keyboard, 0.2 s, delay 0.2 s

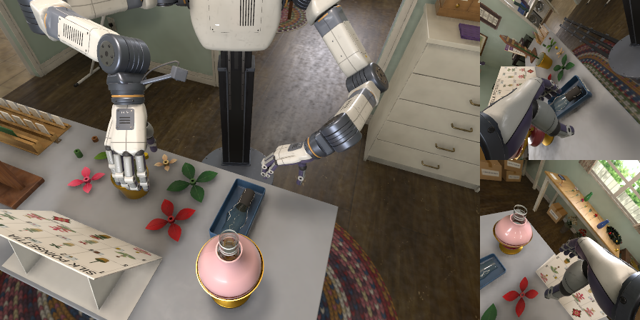R -192 470 378, 3 100 0, -1 0 -100, 89, tips 15 -5 124, 21 99 125, 4 98 125, -12 99 122, -28 99 105. L 135 647 487, -8 98 -18, 92 0 -39, 78, tips 15 0 124, 21 -94 126, 4 -93 125, -12 -94 122, -27 -91 108. Base. Camera 829, 1 77 64, 100 -1 0

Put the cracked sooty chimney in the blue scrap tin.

esc
